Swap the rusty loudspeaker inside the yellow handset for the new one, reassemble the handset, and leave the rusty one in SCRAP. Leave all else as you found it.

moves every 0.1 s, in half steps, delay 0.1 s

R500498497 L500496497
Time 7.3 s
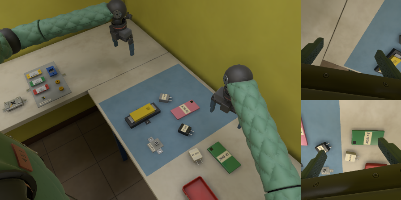C550 R562689383500600500574500433110e570653257 L455682489500600500574500433110e332641459

Re506488512
Re515466510
Re521452509
R500496497e521450509
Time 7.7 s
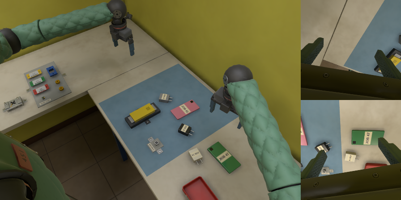C550 R562690383500600500574500433110e572649257 L455682489500600500574500433110e332641459

Re520450510
Re519450512
Re519448512
Re516450515
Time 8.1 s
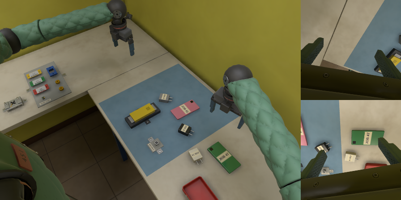C550 R562690383500600500574500433110e577637257 L455682489500600500574500433110e332641459

Re513454515
Re512452520
Re512452517
Re511450519
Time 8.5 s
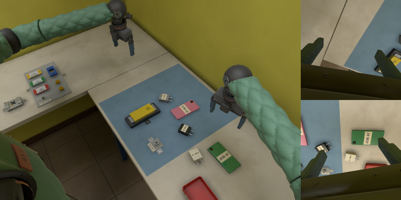C550 R562690383500600500574500433110e580625257 L455682489500600500574500433110e332641459

Re510450520
Re507456523
Re507454521
Re506450525
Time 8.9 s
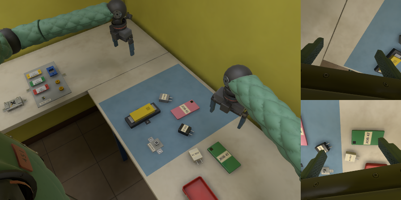C550 R562690383500600500574500433110e583614259 L455682489500600500574500433110e332641459

Re504456524
hold
hold
hold
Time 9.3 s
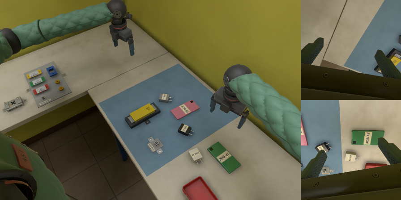C550 R562689383500600500574500433110e584604261 L455682489500600500574500433110e332641459

hold
R465508493500502500500 L506508467500502500475
R429520487500506500500 L514518437500504500500
R407528483500510500500e496524525 L520524416500506500500
R400530482500512500500e496522528 L522526408500508500500
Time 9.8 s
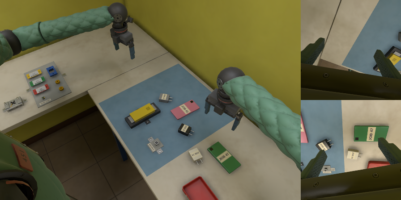C550 R555692382500600500573500431110e584607261 L457685482500600500573500432095e332643458

R392532482500514500500e494530533 L521532402500510500500
R392532482500514500500e492534539 L521530405500510500500
R392534482500514500500e492534539 L522528403500510500500
R395532481500514500500e490536543 L522530403500510500500
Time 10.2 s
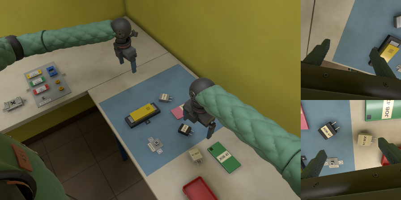C550 R532699378500600500565500424110e583612267 L461691462500600500568500427085e335649456

R395532481502512501500e486538547 L523530406500510500500
R395532481502512501500 L522530403500512500500
R408528484500510500500 L520532406500510500500
R423522485500506500500 L522534403498510499500
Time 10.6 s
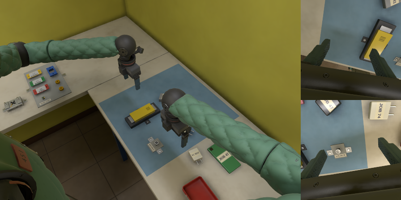C550 R512706375500600500558500419110e580619275 L466698444500600500563500422085e341656454

R458510492 L520538409498510499500
R485502496 L520544416500508500500
L515548435500506500500
L510548457500504500500
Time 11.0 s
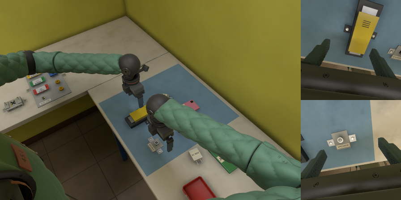C550 R499710373501600500555500417110e578624280 L471708422500600500557500417085e348665449

L503528480500502500500
R498496499500502500500
hold
hold
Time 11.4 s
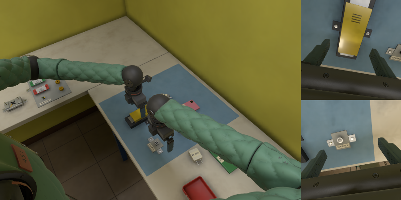C550 R499710373500600500555500416110e578624280 L472714417500600500555500416085e350669447

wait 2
R500498497 L500496497
R500496497 L500494497
R498496496
hold
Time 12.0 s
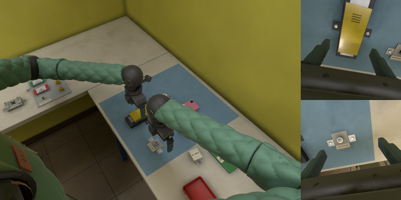C550 R499710373500600500554500416110e578624280 L472714417500600500555500416085e350669447

hold
hold
L514522511500500500485e518502499
L528546519
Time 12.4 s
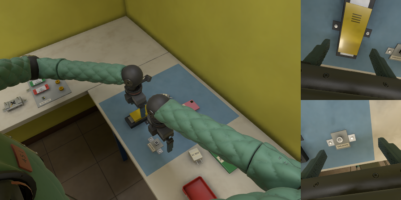C550 R499710373500600500554500416110e578624280 L473714417500600500555500416085e350669447

L522548514
L508538503
L498522499
hold
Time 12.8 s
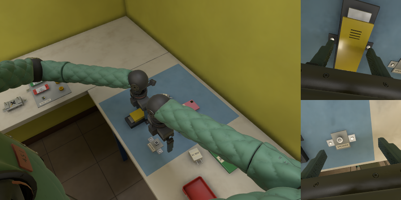C550 R499710373500600500554500416110e578624280 L477725420500600500555500416070e353671446

hold
hold
L500498500500500500460
L500498500500500500460
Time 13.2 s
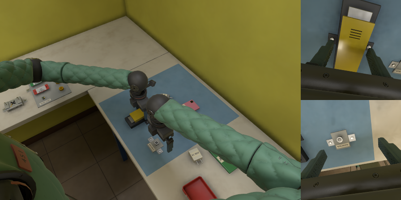C550 R499710373500600500554500416110e578624280 L476725420500600500555500416070e353672445

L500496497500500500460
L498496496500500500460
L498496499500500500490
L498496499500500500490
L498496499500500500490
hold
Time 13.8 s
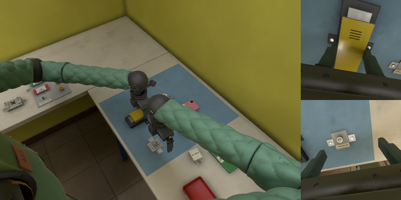C550 R499710373500600500554500416110e578624280 L477725420500600500555500416052e353672445

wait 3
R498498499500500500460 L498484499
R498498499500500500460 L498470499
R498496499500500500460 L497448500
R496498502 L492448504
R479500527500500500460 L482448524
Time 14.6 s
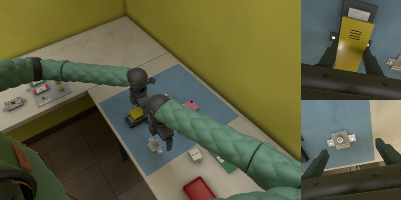C550 R499710373500600500554500416089e578624280 L476720420500600500555500416052e353670446

R460500558500500500478e478512577 L467452548
R443500582e468514602 L453468570
R437500590500498500500e460520606 L445490579
R434502593e453520608 L442498584
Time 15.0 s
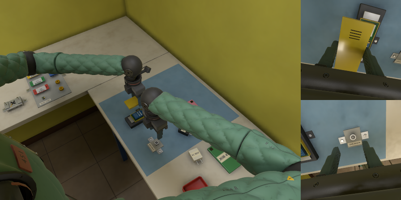C550 R492710384500600500554500416048e574626294 L470710429500600500555500416052e346664450

R437500590e450518603 L444496581
R438504589e444520601 L446496579
R442510584e442520594 L447496578
R454522568 L452496571
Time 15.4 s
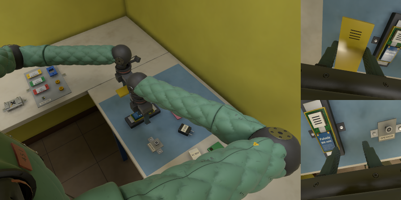C550 R478712405500600499555500417048e564630316 L458711448500600499555499416052e332656452

R469530547 L460496558
R486522522 L479496530
L494496508
hold
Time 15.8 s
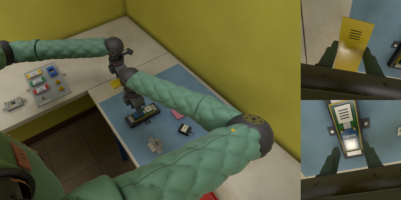C550 R470717416500600500555500417048e556634327 L450710461500600499555499416052e324651453

L501496496
hold
hold
R504514501
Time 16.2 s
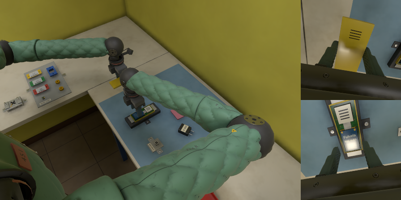C550 R470717416500600500555500417048e556634327 L450710461500600500555500416052e324651453

R510528503
R508530499
R504520498
hold
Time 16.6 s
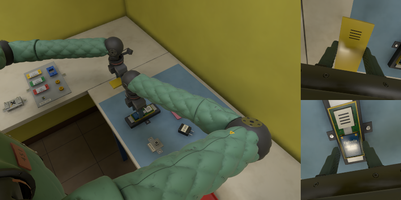C550 R472722417500600500555500417048e555637326 L450711461500600500555500416052e324651453

R500500497
hold
hold
R500496497500500500483
hold
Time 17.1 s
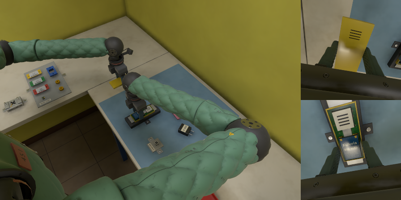C550 R472724417500600500555500417048e555638326 L450710461500600500555500416052e324651453

hold
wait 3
R500498497500500500495
hold
hold
